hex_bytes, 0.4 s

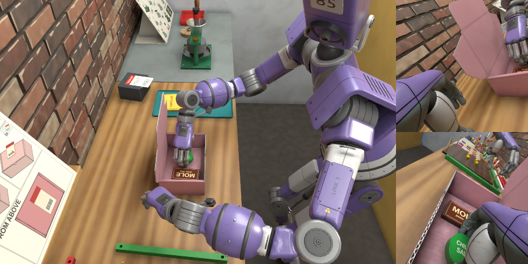R -53 945 866, 0 100 0, -21 0 -98, 53, tips 15 11 125, 21 78 125, 4 80 125, -12 73 121. L -123 859 577, -21 95 22, 65 31 -70, 42, tips 15 -18 124, 21 -75 125, 4 -75 125, -12 -75 121. Base. Camera 1752, -1 69 73, 100 1 0

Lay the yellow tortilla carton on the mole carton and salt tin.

80F7AD48B8007F887345380179180280189E8027FF8888027FF8D98018008008008008008008F2800800800800800800800800800800800800800800800
